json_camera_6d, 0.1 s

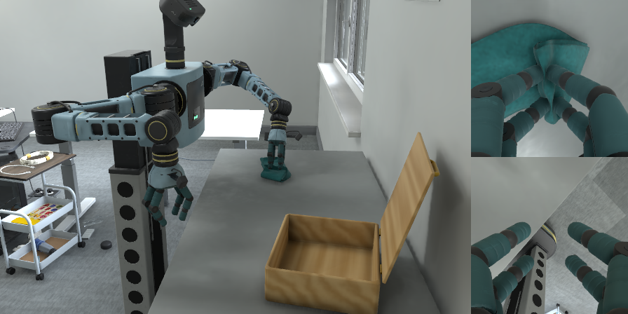R -160 140 1128, 1 95 33, -83 19 -53, 33, tips 19 -25 131, 19 25 131, -19 24 131, -19 -24 131. L 148 31 1738, -9 99 -13, -20 -15 -97, 0, tips 19 4 132, 19 -11 132, -19 -6 132, -19 10 133. Base. Camera 639, -1 -95 -32
{"right": {"position": [-0.160, 0.140, 1.128], "rotation": [0.565, 0.261, -0.783, -0.825, 0.194, -0.531], "gripper": 0.033, "thumb": [0.019, -0.025, 0.131], "index": [0.019, 0.025, 0.131], "middle": [-0.019, 0.024, 0.131], "ring": [-0.019, -0.024, 0.131]}, "left": {"position": [0.148, 0.031, 1.738], "rotation": [0.975, 0.060, -0.215, -0.204, -0.149, -0.968], "gripper": 0.000, "thumb": [0.019, 0.004, 0.132], "index": [0.019, -0.011, 0.132], "middle": [-0.019, -0.006, 0.132], "ring": [-0.019, 0.010, 0.133]}, "base": [0.000, 0.000, 0.000]}

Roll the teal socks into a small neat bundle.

{"right": {"position": [-0.160, 0.140, 1.128], "rotation": [0.565, 0.262, -0.782, -0.825, 0.194, -0.531], "gripper": 0.033, "thumb": [0.019, -0.025, 0.131], "index": [0.019, 0.024, 0.131], "middle": [-0.019, 0.025, 0.131], "ring": [-0.019, -0.024, 0.131]}, "left": {"position": [0.152, 0.036, 1.745], "rotation": [0.982, 0.051, -0.180, -0.167, -0.193, -0.967], "gripper": 0.000, "thumb": [0.019, -0.027, 0.110], "index": [0.019, 0.032, 0.099], "middle": [-0.019, 0.033, 0.098], "ring": [-0.019, -0.033, 0.098]}, "base": [0.000, 0.000, 0.000]}
